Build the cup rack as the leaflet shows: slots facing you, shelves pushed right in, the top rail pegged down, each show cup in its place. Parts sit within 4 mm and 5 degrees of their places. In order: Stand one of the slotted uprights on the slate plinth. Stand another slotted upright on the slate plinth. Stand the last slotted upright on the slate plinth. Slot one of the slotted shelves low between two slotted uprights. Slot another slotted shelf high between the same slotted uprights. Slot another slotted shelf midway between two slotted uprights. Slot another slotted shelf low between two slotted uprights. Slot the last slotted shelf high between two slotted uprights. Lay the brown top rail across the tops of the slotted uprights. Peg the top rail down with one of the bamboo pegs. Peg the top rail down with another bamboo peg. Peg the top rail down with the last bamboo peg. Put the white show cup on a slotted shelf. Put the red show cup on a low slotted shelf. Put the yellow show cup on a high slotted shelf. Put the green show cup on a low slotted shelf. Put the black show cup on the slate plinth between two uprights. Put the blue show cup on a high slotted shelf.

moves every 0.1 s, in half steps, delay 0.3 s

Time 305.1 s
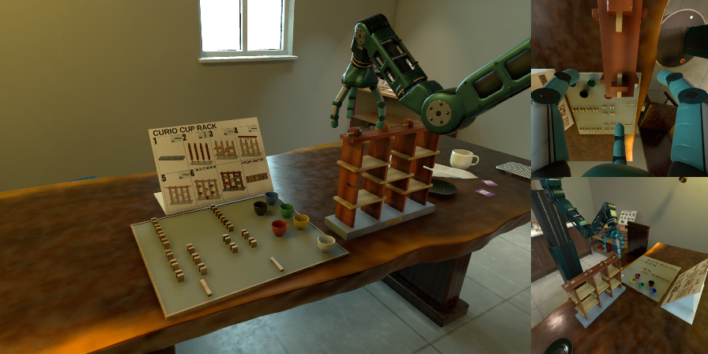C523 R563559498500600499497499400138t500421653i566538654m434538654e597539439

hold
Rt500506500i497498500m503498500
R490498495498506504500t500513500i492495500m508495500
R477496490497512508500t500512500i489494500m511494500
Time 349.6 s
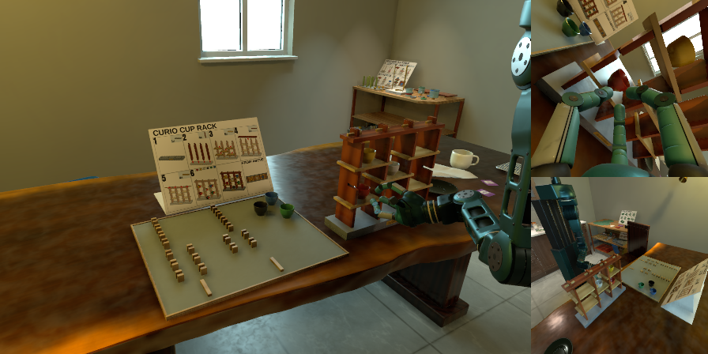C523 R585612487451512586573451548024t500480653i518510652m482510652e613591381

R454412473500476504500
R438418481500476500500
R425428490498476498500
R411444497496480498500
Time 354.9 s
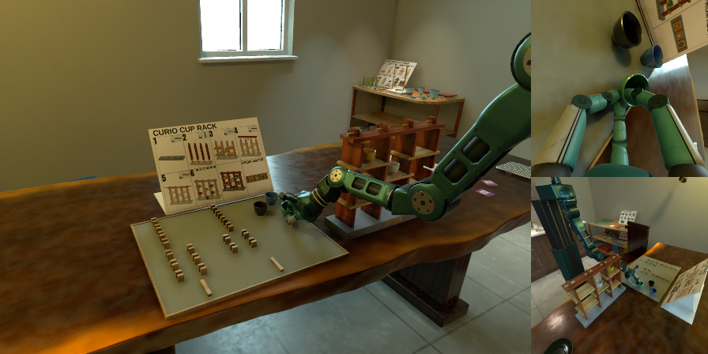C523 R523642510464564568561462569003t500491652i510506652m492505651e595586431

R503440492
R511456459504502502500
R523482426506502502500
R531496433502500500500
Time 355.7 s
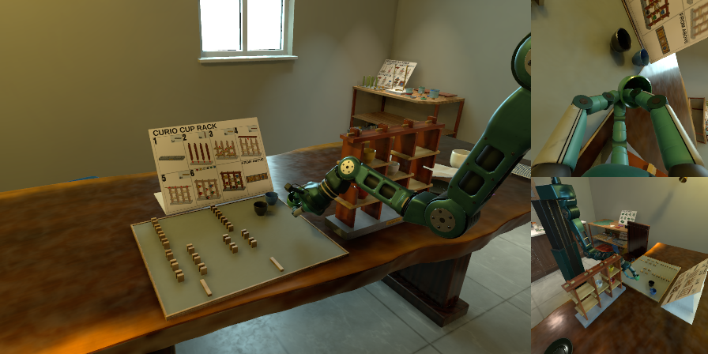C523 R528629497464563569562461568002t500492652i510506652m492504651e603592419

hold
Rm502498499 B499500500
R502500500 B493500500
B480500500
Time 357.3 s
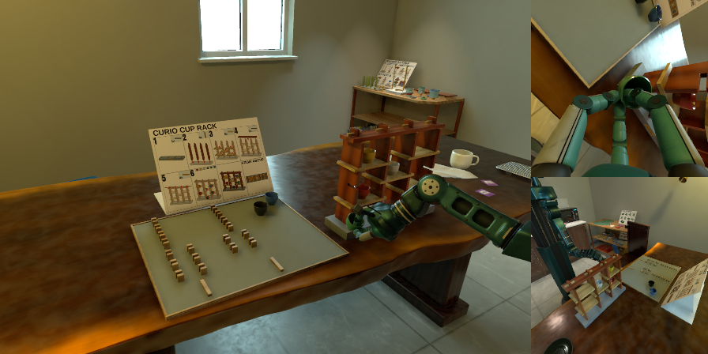C523 R569629463464564568561462569003t500492652i510506652m492505652e644592386

hold
hold
hold
hold
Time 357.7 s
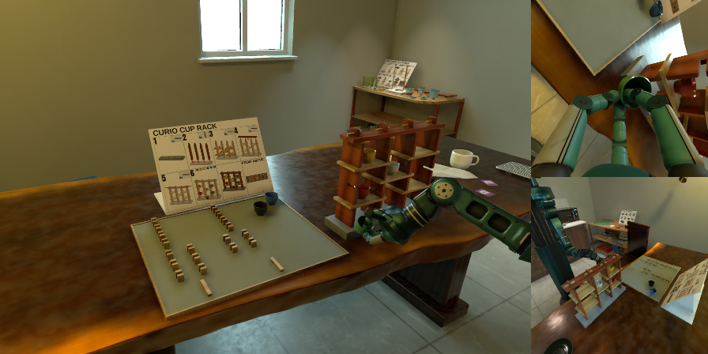C523 R572629462464565568562462569003t500492652i510506652m492505652e645592385

hold
hold
R519498517
R542492531
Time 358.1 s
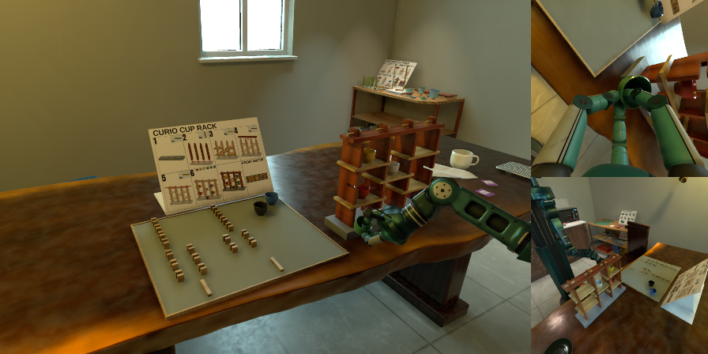C523 R572629462464564568561462569003t500492652i510506652m492505652e645592385

R566488545
R578486554
R583484558
R585484558
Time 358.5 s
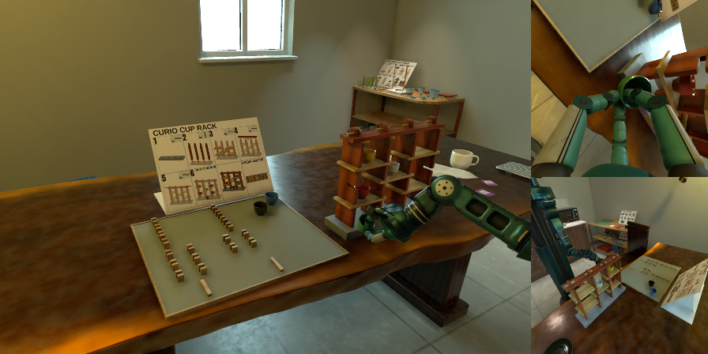C523 R577628466464565567561462569003t500492652i510506652m492505652e647592386

R586484556502502498500i496499498m502498499
R588484554i496499498m502498499
R590482551i496499498m502498499
R592480549502500500500i496499498m502498499
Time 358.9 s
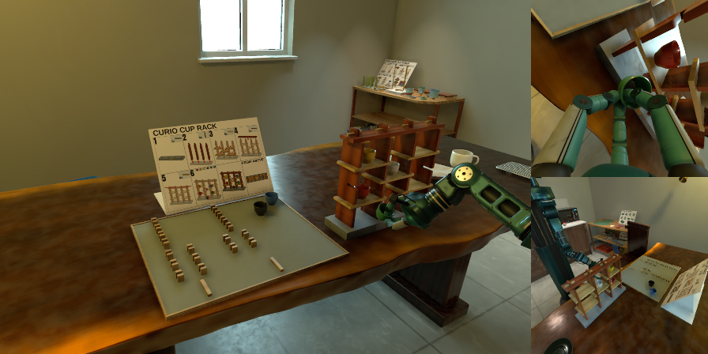C523 R595625478464564567561462569003t500492652i510506652m492505652e651591391

R592480549i496499498m502498499
R592480547i496499498m502498499
R590476545502500502500i496499498m502498499
R588476544i496499499m502498499
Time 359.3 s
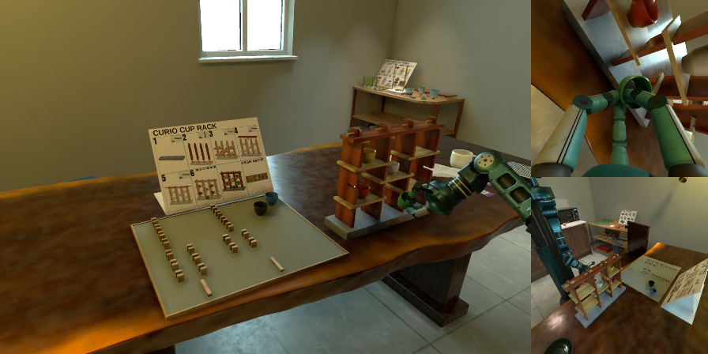C523 R615621489464564568561461569003t500492652i510506652m492505652e655589399

R571480543502500502500i496499499m502498499
R549488542i495499499m502498499
R519496541i495499498m502498499
R495502536i495499498m502498499
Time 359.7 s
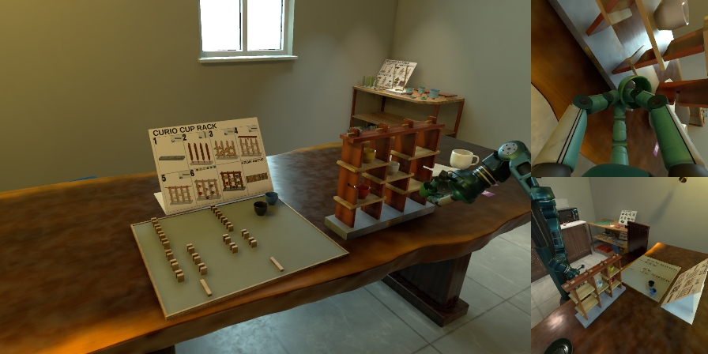C523 R634616499463562569562461568003t500492652i510506652m492504652e662585408

R488502521i496499498m502498499
Ri496499498m502498499
Ri496499498m502498499
Ri495499498m502498499
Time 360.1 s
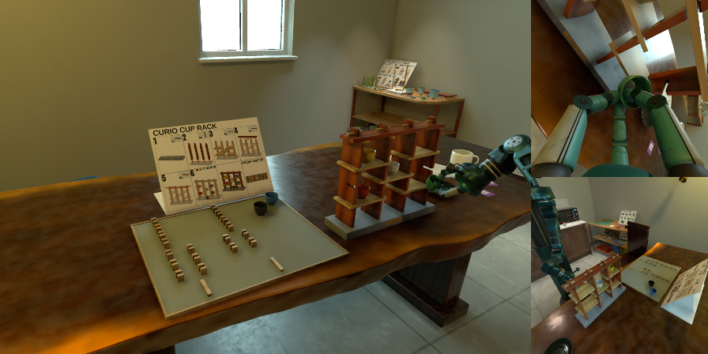C523 R637616507463562569562461568002t500492652i510506653m492505652e663581414

Ri495499498m502498499
Ri495499498m502498499
Ri495500498m502498499
R500500500i495500498m502498499
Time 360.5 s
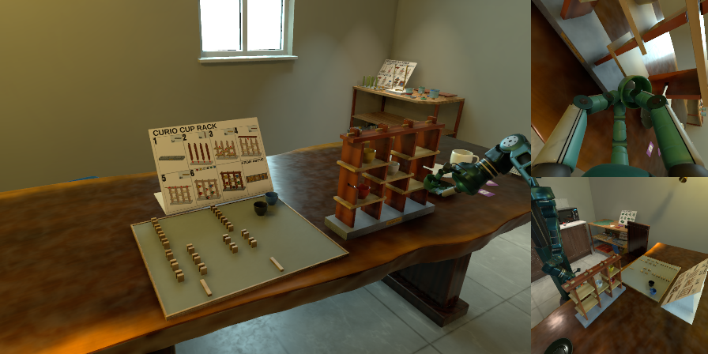C523 R637615507463562569562461568002t500492652i510506653m492504652e663581414

Ri495500498m502498499
Ri495500498m502498499
Ri495500498m502498499
Ri495500498m502498499
R498500502i495500498m502498498
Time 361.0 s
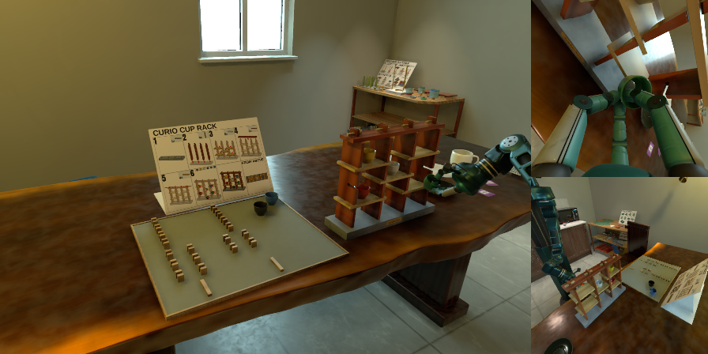C523 R637616507463562569562461568002t500492652i510506653m492504652e663581414

R493500515i495500498m502498498
R486500529500498500500i495500498m502498499
R484500533i495500498m502498499
R484502531i495500498m502498499
R484502527i495500498m502498499
R484500527502500500500i495500498m502498499
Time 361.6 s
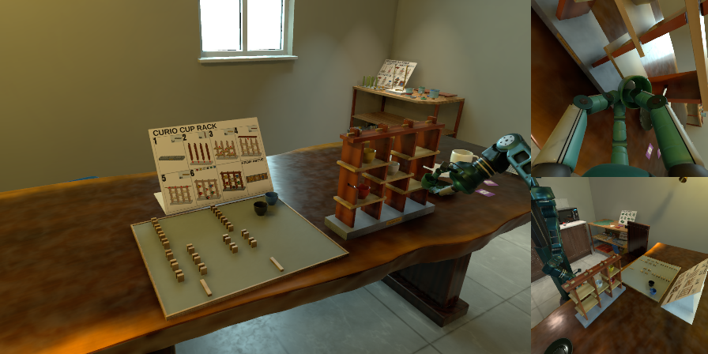C523 R635616511462562569561461569002t500492652i510506653m492504652e662578419

R486500525i495500498m502498499
R488500523i495500498m502498499
R489502519i495500498m502498499
R493504513t500502499i497500498m501498499
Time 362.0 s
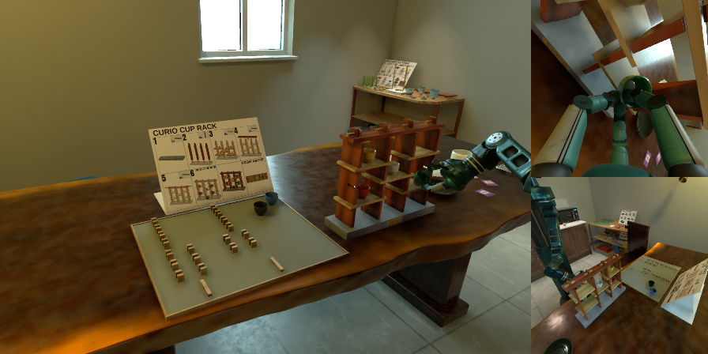C523 R632616518462561569561460568002t500492652i510506653m492504652e661573425

Rt500501500i499500500m500499500
Rt500499500i501500500m499500500
Rt500499500m499501500
R500500500t500498500i501501500m498501500
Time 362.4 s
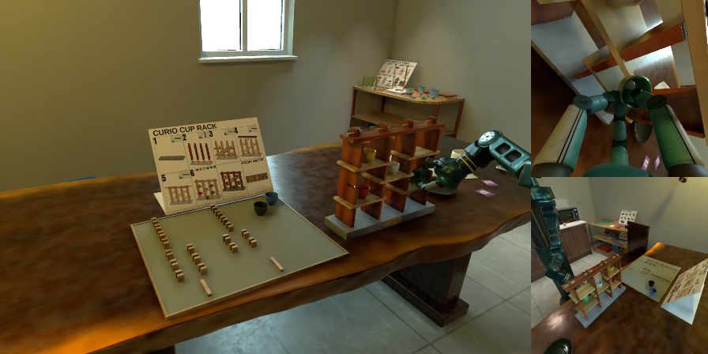C523 R630617521462561569561460568003t500492652i510506652m492504652e660571427

Rt500497500i502501499m497502500
Rt500493500i505503499m494503500
Rt500489500i507504499m491505500
Rt500491500i507504499m494504500
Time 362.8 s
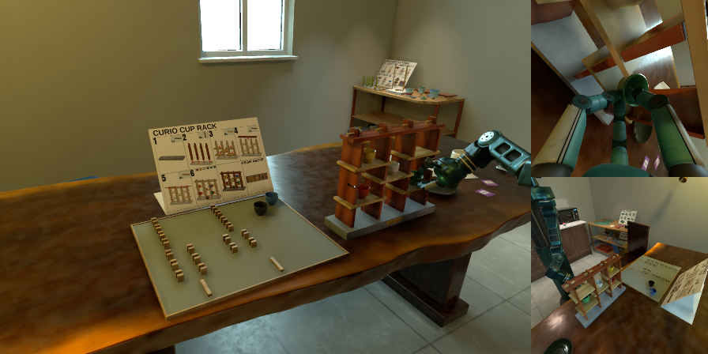C523 R630617521462561569561460568006t500490652i512507653m491505652e660571428

Rt500496500i503501500
Ri499500500
R500500498504500504500
R500498498511500507500
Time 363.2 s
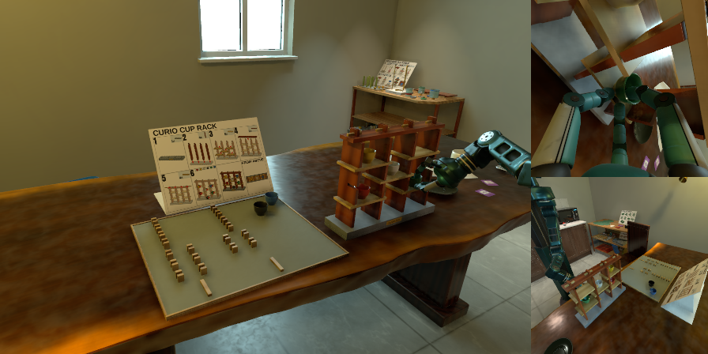C523 R630617521462561569561460568024t500480652i519511652m484509652e660571428

R502496498517500509500
R502496498523500510500
R502500498525500514500
R500498500525500514500
